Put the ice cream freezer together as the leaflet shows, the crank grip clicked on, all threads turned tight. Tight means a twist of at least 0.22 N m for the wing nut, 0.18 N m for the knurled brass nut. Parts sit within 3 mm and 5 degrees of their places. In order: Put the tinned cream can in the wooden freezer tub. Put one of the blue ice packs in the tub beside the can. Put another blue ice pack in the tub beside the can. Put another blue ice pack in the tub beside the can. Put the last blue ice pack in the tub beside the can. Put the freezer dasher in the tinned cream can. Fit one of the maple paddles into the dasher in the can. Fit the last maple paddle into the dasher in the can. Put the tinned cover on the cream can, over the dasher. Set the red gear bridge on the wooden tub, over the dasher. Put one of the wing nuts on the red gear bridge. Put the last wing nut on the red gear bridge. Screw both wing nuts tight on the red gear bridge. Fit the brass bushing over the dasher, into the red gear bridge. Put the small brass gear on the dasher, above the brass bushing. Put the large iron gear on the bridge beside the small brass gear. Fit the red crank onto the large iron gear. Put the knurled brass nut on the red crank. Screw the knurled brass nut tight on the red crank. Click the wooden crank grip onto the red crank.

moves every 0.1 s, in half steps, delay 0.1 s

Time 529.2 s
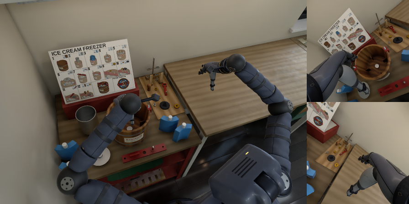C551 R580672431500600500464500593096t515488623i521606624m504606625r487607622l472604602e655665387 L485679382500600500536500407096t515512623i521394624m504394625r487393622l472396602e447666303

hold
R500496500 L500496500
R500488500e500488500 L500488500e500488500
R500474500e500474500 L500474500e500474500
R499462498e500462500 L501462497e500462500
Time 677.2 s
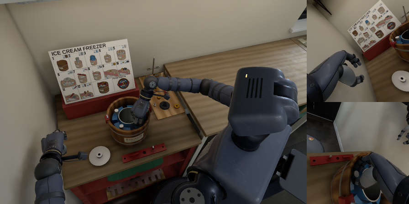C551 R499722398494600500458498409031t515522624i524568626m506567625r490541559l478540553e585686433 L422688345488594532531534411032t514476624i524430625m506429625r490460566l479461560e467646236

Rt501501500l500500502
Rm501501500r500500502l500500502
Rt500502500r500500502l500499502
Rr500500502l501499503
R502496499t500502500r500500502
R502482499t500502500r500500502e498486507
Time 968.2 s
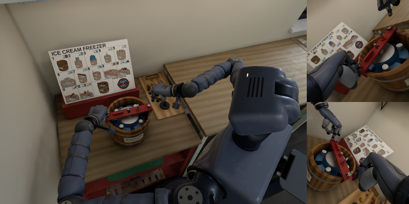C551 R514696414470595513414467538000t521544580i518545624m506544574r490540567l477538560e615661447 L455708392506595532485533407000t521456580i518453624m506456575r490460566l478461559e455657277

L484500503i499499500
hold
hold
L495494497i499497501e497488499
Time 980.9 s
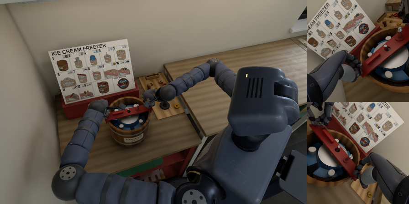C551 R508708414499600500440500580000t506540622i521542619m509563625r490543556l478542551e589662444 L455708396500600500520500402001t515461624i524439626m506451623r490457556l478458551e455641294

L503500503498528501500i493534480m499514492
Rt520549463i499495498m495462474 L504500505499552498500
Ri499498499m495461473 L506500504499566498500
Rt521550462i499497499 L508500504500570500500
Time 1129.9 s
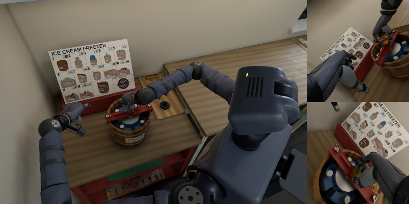C551 R483706405499600501432498573024t515527624i524565625m506567625r490543556l478541551e566660435 L436688380508594533477534409068t515510623i515397624m506457575r490459566l478460559e455652270

hold
hold
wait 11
Rt503520494
hold
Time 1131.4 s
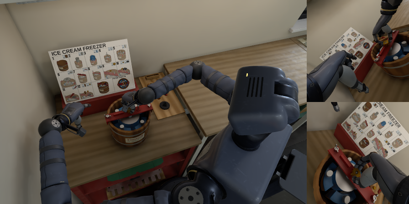C551 R483706405499600501432498573024t515527624i524565625m506567625r490543556l478541551e566660435 L436688380508594533477534409068t515510623i515397624m506457575r490459566l478460559e455652270

hold
hold
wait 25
Rt501520494
hold
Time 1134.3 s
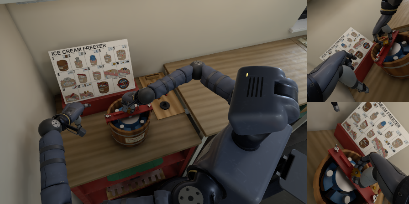C551 R483706405499600501432498573024t515527624i524565625m506567625r490543556l478541551e566660435 L436688380508594533477534409068t515510623i515397624m506457575r490459566l478460559e455652270

hold
hold
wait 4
R500508500
R500516500t501515496i499493498m500492497
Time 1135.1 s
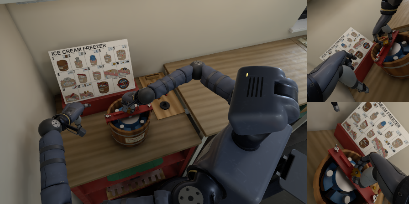C551 R483706405499600501432498573024t515527624i524565625m506567625r490543556l478541551e566660435 L436688380508594533477534409068t515510623i515397624m506457575r490459566l478460559e455652270

Rt500505499i500497499m500497499
Rt500499500i500501500m500501500
Rt500498500i500502500m500502500
Rt500497500i500504500m500503500
Rt500496500i500504500m500504500
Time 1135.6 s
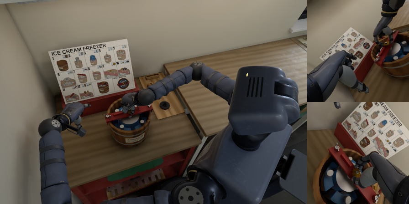C551 R483708405499600501432498573029t515524624i524567625m506569625r490543556l478541551e566661435 L436688380508594533477534409068t515510623i515397624m506457575r490459566l478460559e455652270

Rt500494500i500507500m500506500r500498504l500499501
Rl501498505
Rr500498507l500499504
Rr500500504l500499503
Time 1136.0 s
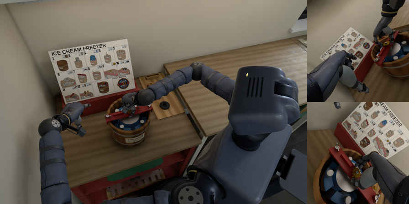C551 R483708405499600501432498573040t515519624i524574625m506574625r490541559l478540553e566661435 L436688380508594533477534409068t515510623i515397624m506457575r490459566l478460559e455652270

Rr500500504l500500502
hold
Rl501500502
Rr500500502
R500496500l500500502
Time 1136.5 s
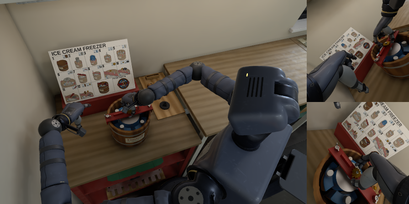C551 R483708405499600501432498573042t515518624i524575625m506575625r490541564l479539557e566661435 L436688380508594533477534409068t515510623i515397624m506457575r490459566l478460559e455652270

R503476501r500499501l500500502
R503452503t500503500i500497500m500497500
R512432511500494500500t501506500i499498500e509462514
R524424521500488500500t500503500e527456525
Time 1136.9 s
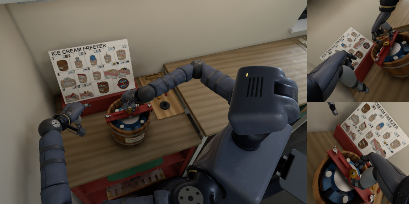C551 R484699406499600501430498572037t515521624i524573625m506573625r490540566l479539559e567657437 L435688380508594533477534409068t515510623i515397624m506457575r490459566l478460559e455652270

R545434540500484500500t500507499i499497500m500497499e559464537
R562454557499480498500t500499500i500499500m501500500e586478543
R572476569499480498500t500498500m500501500e608484544
R576494569498480501500
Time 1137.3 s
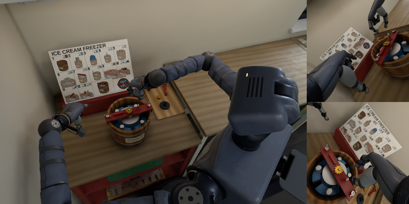C551 R494688415499600501422498563033t515524624i523571625m507571625r490540566l479539559e578652443 L436688380508594533477534409068t515510623i515397624m506457575r490459566l478460559e455652270

R576512567498480501500
R571526567499480498500
R565544562499480498500
R561558555500480500500
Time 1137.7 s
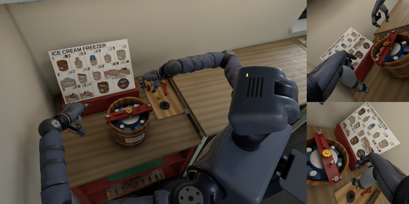C551 R510692430499600500414499551036t515521624i523572625m506573625r490540566l479539559e603652449 L436688380508594533477534409068t515510623i515397624m506457575r490459566l478460559e455652270

R555572549500482500500
R549578545499482498500
R546582543499482498500e558504489
R546582543500482500500
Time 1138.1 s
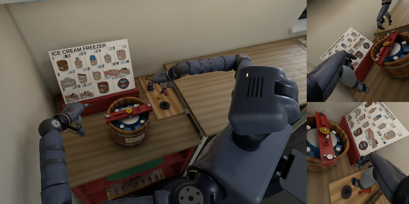C551 R521707440500600500407500538036t515521624i523572625m506573625r490540566l479539559e622655447 L436688380508594533477534409068t515510623i515397624m506457575r490459566l478460559e455652270

R546582543500482500500
R546584542500482500500
R546582542500482500500
R543578540500484500500
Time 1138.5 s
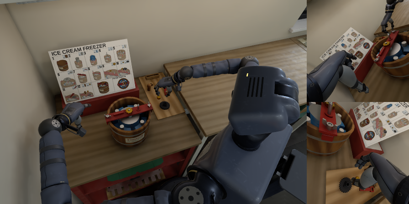C551 R531725450500600500403500525036t515521624i523572625m506573625r490540566l479539559e632656445 L436688380508594533477534409068t515510623i515397624m506457575r490459566l478460559e455652270

R531566530500488500500
R518552517502492499500
R506528506
hold
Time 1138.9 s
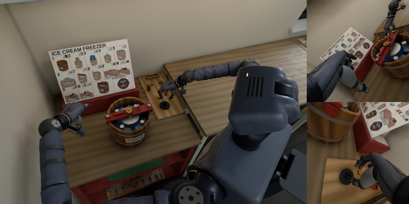C551 R537739455500600500401500517036t515521624i523572625m506573625r490540566l479539559e634658444 L436688380508594533477534409068t515510623i515397624m506457575r490459566l478460559e455652270

hold
hold
hold
R500500500
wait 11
R500522500
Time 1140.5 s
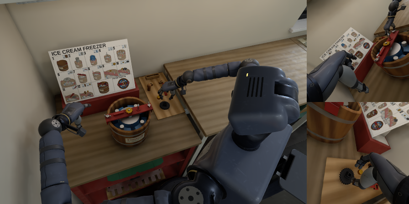C551 R537739455500600500401500517036t515521624i523572625m506573625r490540566l479539559e634659444 L436688380508594533477534409068t515510623i515397624m506457575r490459566l478460559e455652270

R500544500
R500554500
R500550500e484514501
R500544500
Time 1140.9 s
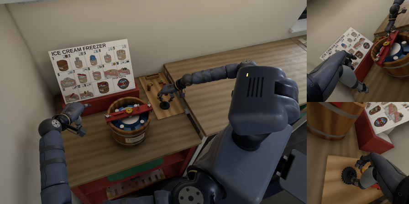C551 R537746455500600500401500517036t515521624i523572625m506573625r490540566l479539559e631662443 L436688380508594533477534409068t515510623i515397624m506457575r490459566l478460559e455652270

R500536500
R501522497
hold
hold
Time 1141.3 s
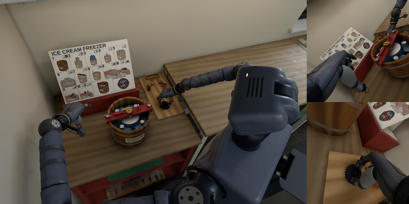C551 R537754455500600500401500517036t515521624i523572625m506573625r490540566l479539559e629665443 L436688380508594533477534409068t515510623i515397624m506457575r490459566l478460559e455652270

Rt500504500i500496500m500496500
R500500500
Rt500504500i500496500m500495500
Rt500504500i500495500m500495500
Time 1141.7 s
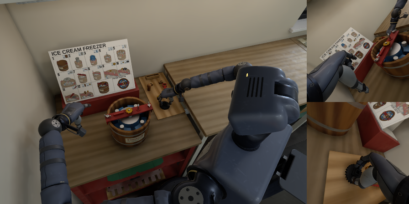C551 R537754455500600500401500517029t515525624i523568625m506569625r490540566l479539559e629665443 L436688380508594533477534409068t515510623i515397624m506457575r490459566l478460559e455652270

Rm500496500
R500500500t500503500i500495500m500495500
Rt499500500i500499500m500499500
Rt501513497i499494498m500495498r500500499l500500499
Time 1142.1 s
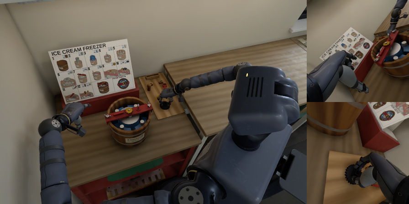C551 R537754455500600500401500517024t515526624i524565626m506565626r490540566l479539559e629665443 L436688380508594533477534409068t515510623i515397624m506457575r490459566l478460559e455652270

Rt503526491i498488496m500489495r500500497l500500497
Rt504534486i498484494m499485493l501500497
Rr500500497
Rt504533486i498482494m499484493r500500497l501501498
